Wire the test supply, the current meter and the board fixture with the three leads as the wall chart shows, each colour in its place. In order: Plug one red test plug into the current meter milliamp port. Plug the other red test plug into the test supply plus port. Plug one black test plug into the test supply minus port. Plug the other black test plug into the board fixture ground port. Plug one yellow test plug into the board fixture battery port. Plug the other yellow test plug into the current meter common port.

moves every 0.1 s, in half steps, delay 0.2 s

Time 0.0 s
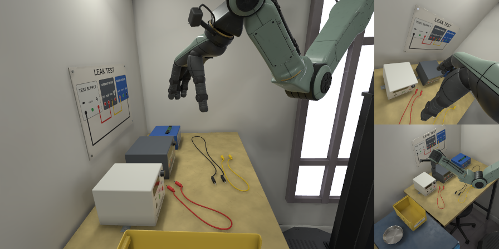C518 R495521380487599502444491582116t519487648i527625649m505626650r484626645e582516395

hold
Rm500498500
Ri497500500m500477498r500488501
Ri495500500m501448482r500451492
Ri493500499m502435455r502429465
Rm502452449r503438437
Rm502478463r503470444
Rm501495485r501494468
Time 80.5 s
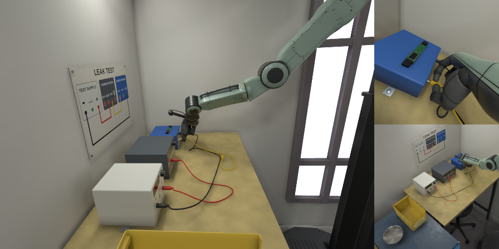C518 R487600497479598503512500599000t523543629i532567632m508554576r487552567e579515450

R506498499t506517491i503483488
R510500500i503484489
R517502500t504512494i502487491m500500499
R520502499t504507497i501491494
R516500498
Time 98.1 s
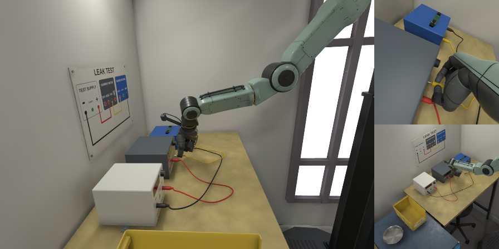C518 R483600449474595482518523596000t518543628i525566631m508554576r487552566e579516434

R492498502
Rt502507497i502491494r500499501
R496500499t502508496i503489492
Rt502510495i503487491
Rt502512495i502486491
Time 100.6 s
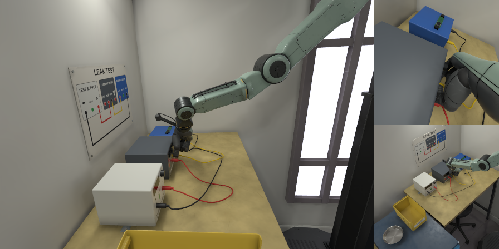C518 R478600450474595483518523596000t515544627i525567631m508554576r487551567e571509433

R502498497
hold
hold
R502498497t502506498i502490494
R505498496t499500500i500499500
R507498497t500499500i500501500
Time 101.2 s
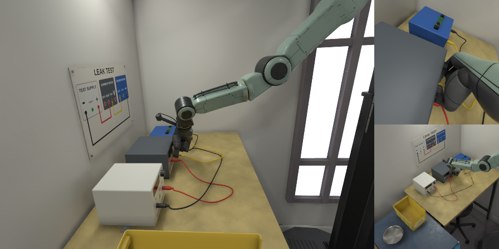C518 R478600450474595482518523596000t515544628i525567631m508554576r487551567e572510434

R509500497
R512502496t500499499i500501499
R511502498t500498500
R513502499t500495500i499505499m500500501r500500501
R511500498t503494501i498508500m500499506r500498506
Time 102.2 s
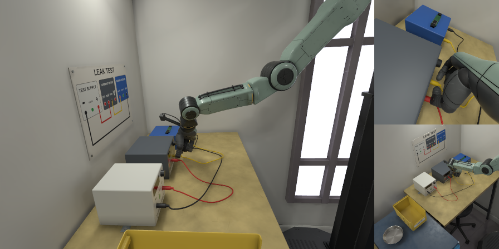C518 R482600449474595483518523596009t521537629i523577631m508554584r487548577e578515433

Rt501505500i501495500
Rt501504500i501495500
Ri501495500
Rt500502500i500495500
Ri500495500
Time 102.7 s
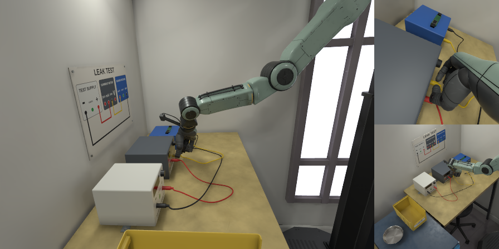C518 R482600449474595483518523596002t522541629i524572631m508553589r487548580e578515433

Rt500503500i500495500
Rt500501498i500497498
Rt501508496i502492495m500500497r500501497
Rt502513492i503487491m500500496r500500496
Rt502515492i503485491
Rt502516492i503484491m500500496r500500497
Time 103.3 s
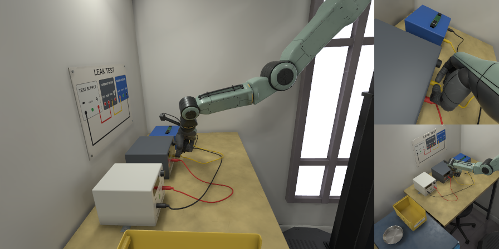C518 R482600449474595483518523596000t522543628i525568631m508553588r487549578e578515433

Rt501512495i501487493m500500496r500500497
Rt501508497i501491496r500500497
Rt501508496i502491494m500500496r500501497
Rt502511495i503488493m500500496r500501497
R501500498r500501497
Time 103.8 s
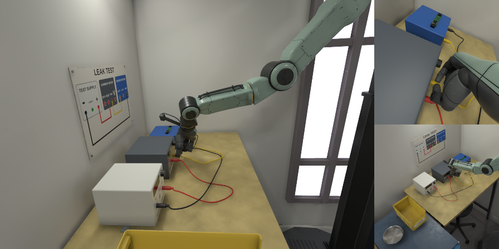C518 R482600449474595483518523596000t522543628i525567631m508553582r487548573e578515433

R502498497m500500497r500501497
R496494499t501512494i500487492m500501497
R488494499t501513493i500486491r500501498
R487494498t502515492i502484490r500502498
R487496498i504484489
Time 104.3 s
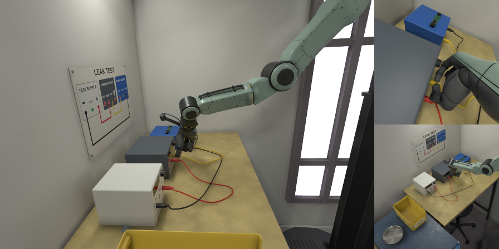C518 R482600449474595482518523596000t523544629i526567631m508553577r487550569e578515433

R487500498t503515492
R487500498
R487500501
R486498503
R484496502
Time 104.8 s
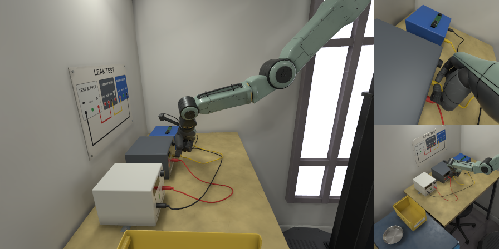C518 R481600449474595483518522596000t521544628i524568631m508554576r487552567e576513433

hold
R486496500
hold
hold
R493498500
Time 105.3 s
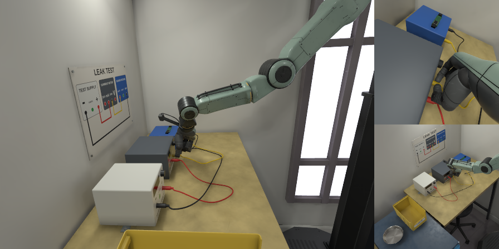C518 R481600449474595483518522596000t520544628i524568632m508554576r487552567e575513433

R498498499
R503498499
R506500499
hold
hold
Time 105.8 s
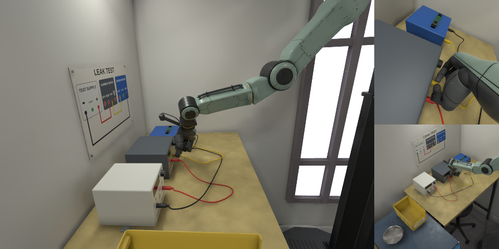C518 R481600449474595482518523596000t522544628i524568631m508554576r487552567e578515433

hold
Rt502508497i502491495
Rt499500500i500500501
R503498499t500499500i500501500
R503498499
R506496499t500499500i500501499
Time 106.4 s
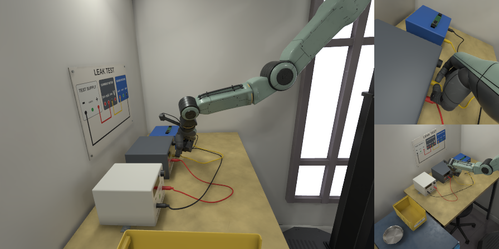C518 R482600449474595482518523596000t522543629i525568632m508554576r487552567e577514433

R511492498t500498500i500501500
R521484497502496501500t500495500i499506500m500500501r500500501
R534476496504490501500t500492500i498510499m500499506r500498505
R541468496508482503500t500489501i498511499m500498509r500498506
R542466495508476506500t501489500i499511499m500498509r500499506
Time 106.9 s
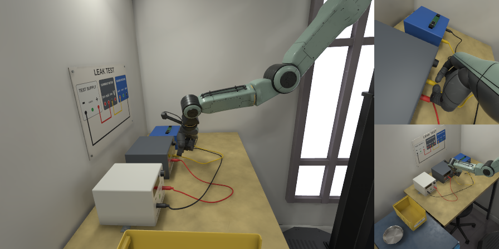C518 R485598449474595483517522596002t522541628i524571632m508554576r487552567e582518433

R545468494508474506500t500489500i499510499m500500507r500499507
R548466494510470507500i499507500m500501505r500499506
R552464494512466508500r500498505
R557462495512462511500t500499500
R559460494512460511500m500500501
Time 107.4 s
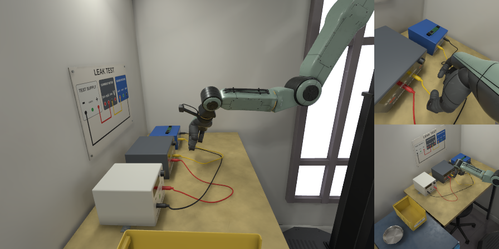C518 R497588447473595484494515599025t522525628i522587630m508552588r487549577e604531434

R561458493511464512500
R556460492509468511500
R542472495506476509500
R527482496502488504500
R513492499
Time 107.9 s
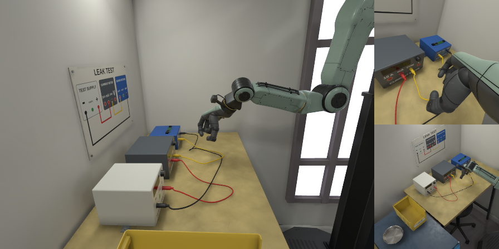C518 R513577446469594485460502592027t522524628i522588631m508552589r487548579e631538436

R503498499500498500500
hold
hold
hold
hold
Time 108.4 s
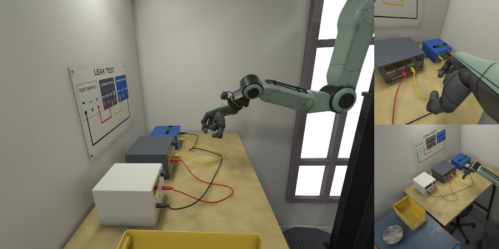C518 R516575445469594484454500589027t522524628i522588631m508552589r487548579e636539437

hold
hold
hold
hold
hold
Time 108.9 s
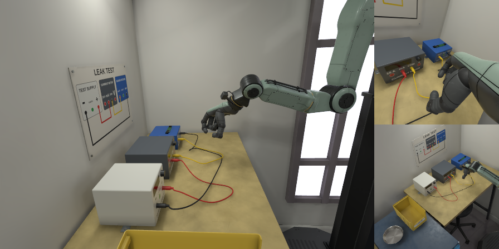C518 R516575445469594484454500589027t522524628i522588631m508552589r487548579e636539437

hold
hold
hold
hold
hold
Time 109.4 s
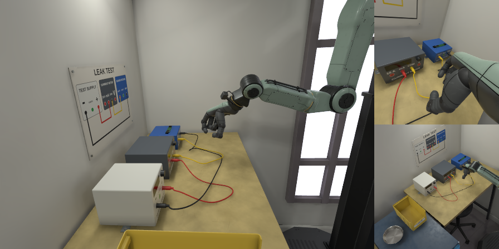C518 R516575445469594484454500589027t522524628i522588631m508552589r487548579e636539437

done
